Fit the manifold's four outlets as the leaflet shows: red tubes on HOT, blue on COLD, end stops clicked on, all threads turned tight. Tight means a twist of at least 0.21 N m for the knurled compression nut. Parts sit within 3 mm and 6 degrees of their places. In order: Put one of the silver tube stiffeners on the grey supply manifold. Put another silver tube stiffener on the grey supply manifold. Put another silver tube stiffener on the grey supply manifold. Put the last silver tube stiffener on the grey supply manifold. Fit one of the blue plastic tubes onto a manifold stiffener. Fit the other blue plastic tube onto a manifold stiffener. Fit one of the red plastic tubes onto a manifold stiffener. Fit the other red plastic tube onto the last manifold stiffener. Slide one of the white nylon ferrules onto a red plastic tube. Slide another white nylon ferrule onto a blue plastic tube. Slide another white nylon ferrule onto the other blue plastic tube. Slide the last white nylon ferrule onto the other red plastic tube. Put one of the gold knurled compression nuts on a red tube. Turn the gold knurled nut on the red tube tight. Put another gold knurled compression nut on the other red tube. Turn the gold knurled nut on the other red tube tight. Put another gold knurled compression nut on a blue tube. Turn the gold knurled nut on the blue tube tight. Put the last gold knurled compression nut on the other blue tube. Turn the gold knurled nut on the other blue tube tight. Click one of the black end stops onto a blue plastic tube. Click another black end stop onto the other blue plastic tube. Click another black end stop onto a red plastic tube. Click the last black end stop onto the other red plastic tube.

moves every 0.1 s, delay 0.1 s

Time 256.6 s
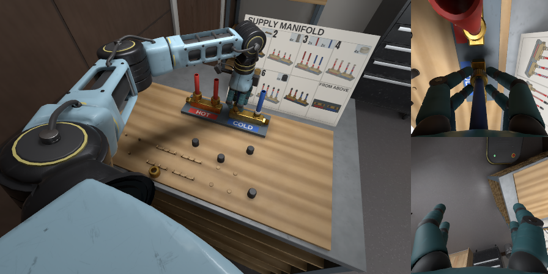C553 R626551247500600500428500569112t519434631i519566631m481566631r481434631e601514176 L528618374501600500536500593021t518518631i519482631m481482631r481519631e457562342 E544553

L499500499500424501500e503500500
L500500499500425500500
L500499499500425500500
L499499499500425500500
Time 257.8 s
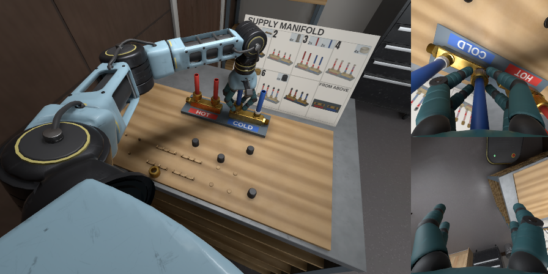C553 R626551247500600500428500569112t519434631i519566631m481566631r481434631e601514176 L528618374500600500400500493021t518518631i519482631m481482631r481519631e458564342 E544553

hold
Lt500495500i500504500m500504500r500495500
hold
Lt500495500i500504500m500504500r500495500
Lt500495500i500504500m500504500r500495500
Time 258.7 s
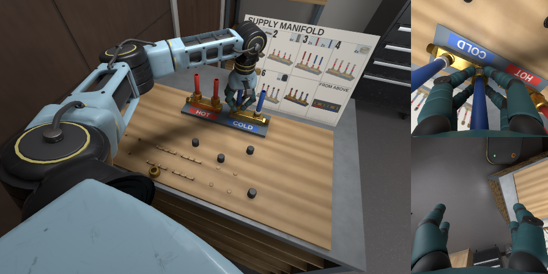C553 R626551247500600500428500569112t519434631i519566631m481566631r481434631e601514176 L528618374500600500400500499012t519514631i519486632m481486631r481511632e458563342 E544553

L499500499500563499500t499491497i500511495m500511496r500490495
L499499499500572499500t500492497i500513495m500511496r500488495
L500499499501574500500t499492496i500514494m500511495r500488494
L499499499501575500500i500515493m500511495r500488494
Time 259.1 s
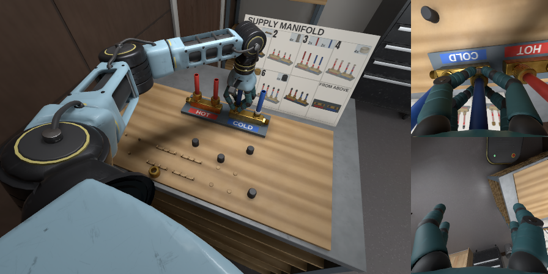C553 R626551247500600500428500569112t519434631i519566631m481566631r481434631e601514176 L527618374500600499424500565006t519510630i519487631m481490630r481509630e458563342 E544553

L499499499501576500500
L499499499500576500500r500489495
L499498499500576500500e502494501
L499498499500576500500
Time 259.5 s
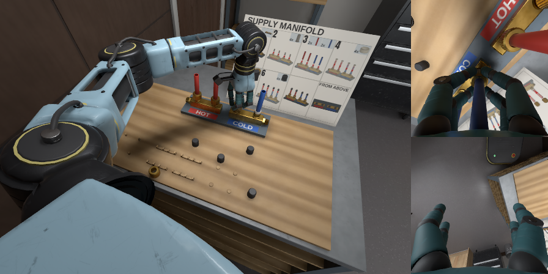C553 R626551247500600500428500569112t519434631i519566631m481566631r481434631e601514176 L528619374500600500496500600005t519509630i519488630m481490630r481508630e458562342 E544553

L499498499500576499500
L499498500500576499500
L499498500501575499500
L499498500501575499500
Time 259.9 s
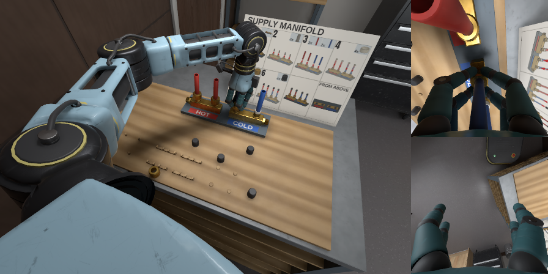C553 R626551247500600500428500569112t519434631i519566631m481566631r481434631e601514176 L528618374500600499564501577005t519509630i519488630m481490630r481508630e458561342 E544553

L499499500501575499500
L499499500501576500500
L499498500501576500500
L499498500500576500500
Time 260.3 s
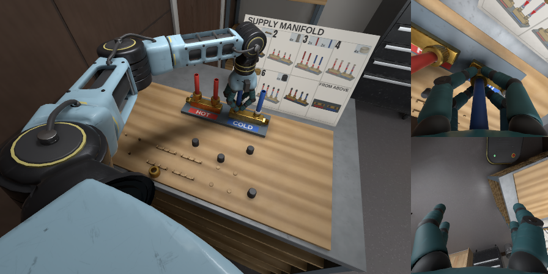C553 R626551247500600500428500569112t519434631i519566631m481566631r481434631e601514176 L528619374500600500600500506004t519509630i519489630m481490630r481508630e458561343 E544553

L499498500500576499500
L499499500500576499500
L499499500500576499500
L499498500501576499500
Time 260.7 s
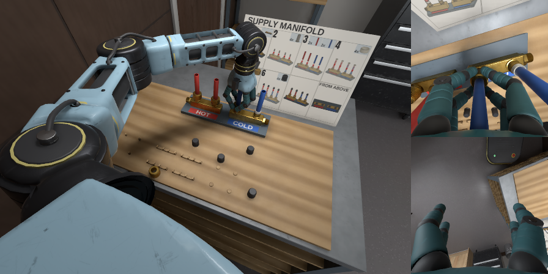C553 R626551247500600500428500569112t519434631i519566631m481566631r481434631e601514176 L528619374500600499564500423004t519509630i519489630m481490630r481508630e458560343 E544553

L499498500501576500500
L499498500501575499500
L500498500500575500500
L500498500500575500500e504495501
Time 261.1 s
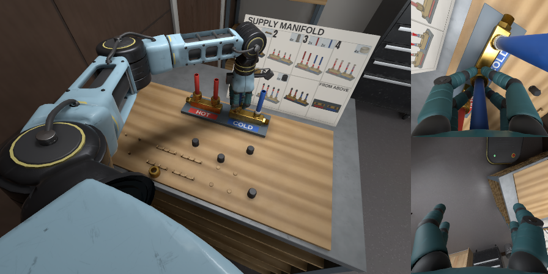C553 R626551247500600500428500569112t519434631i519566631m481566631r481434631e601514176 L527619374500600500497500400004t519510630i519489630m481491630r481509630e457560343 E544553

L500498500500574500500t499493498i501513495m501510496r501488495
L500499500500569499500i501513495m501510496r501488495
L500498500500550499500i501512495m501510496r501488495
Li501512494m501510495r501488494
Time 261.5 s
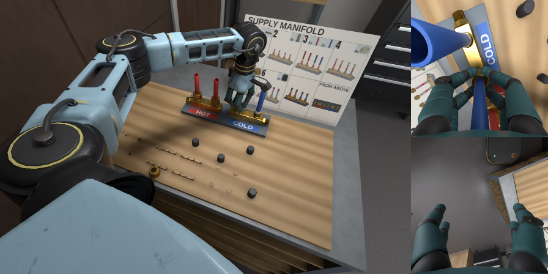C553 R626550247500600500428500569112t519434631i519566631m481566631r481434631e601514176 L528619374500600500423500436004t519510631i519489630m481491630r481509630e458559343 E544553

Li501512495m501510496r501488494
L499499499i501512495m501510496r501488494
Li501512494m501510495r501488494
Li501512494m501510495r501488494
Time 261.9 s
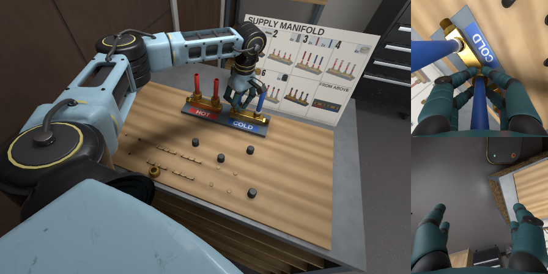C553 R626550247500600500428500569112t519434631i519566631m481566631r481434631e601514176 L528619374500600500417500444004t519510631i519489630m481491630r481509630e458559343 E544553

Lt499495498i501510496m501507497r501491496
Lt500498499i500503499m500502499r500497499
Lt500501500i500499500m500499500r500501500
Lt500503500i500497500m500497500r500503500
L500499499500496500500t500505500i500495500m500495500r500505500
L500499499500477500500t499507500i500493500m500493500r500507500
L499499499500455500500t499507500i500493500m500493501r500508500
L499499499500437500500t499503500i500498500m500496501r500507500
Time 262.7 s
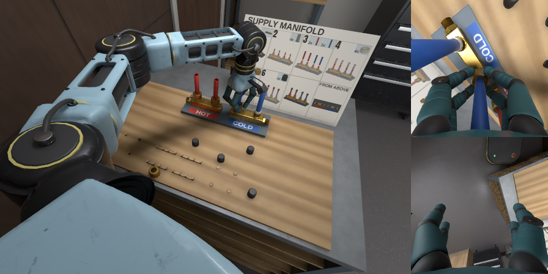C553 R626550247500600500428500569112t519434631i519566631m481566631r481434631e601514176 L528618374500600500424500434018t519517631i519483631m481485630r481515631e458559343 E544553

L499499499500429500500r500503500
L499499499500426500500r500500501
L499499499500425500500
L499500499500425500500
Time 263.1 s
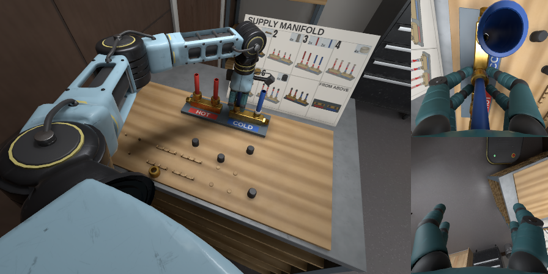C553 R626550247500600500428500569112t519434631i519566631m481566631r481434631e601514176 L528618374500600500490500400021t518519631i519481631m481482631r481519631e457560343 E544553

L499500499500425500500r500499500
L499500499500425500500
L499499499500425500500
L499499499500425500500e504499501
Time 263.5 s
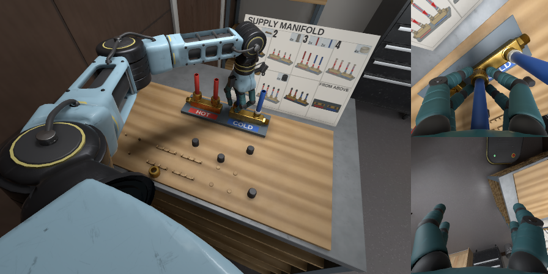C553 R626550247500600500428500569112t519434631i519566631m481566631r481434631e601514176 L528618374500600500566500425021t518518631i519482631m481482631r481519631e457560343 E544553

L499499499500425500500
L500499499500425500500
L499499499500425500500
L499499499500425500500
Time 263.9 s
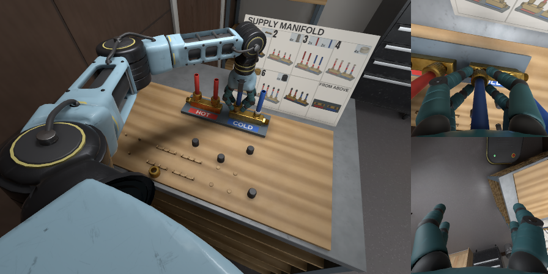C553 R626551247500600500428500569112t519434631i519566631m481566631r481434631e601514176 L528618374500600500599500487021t518518631i519482631m481482631r481518631e457560343 E544553

L499500499499425500500
L500500499499425500500
L500500499499425500500
L500499499500424501500
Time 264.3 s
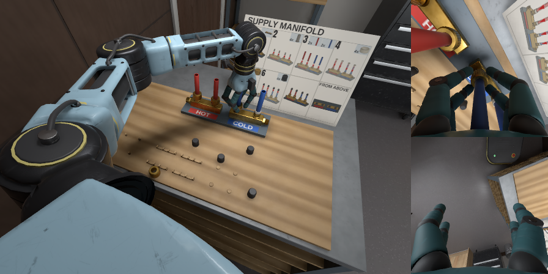C553 R626551247500600500428500569112t519434631i519566631m481566631r481434631e601514176 L528619374500600500570500571021t518518631i519482631m481482631r481518631e458561342 E544553

L499499500500424501500
L499499500500425500500
L499500499500425500500
L499500499500425500500e502501500
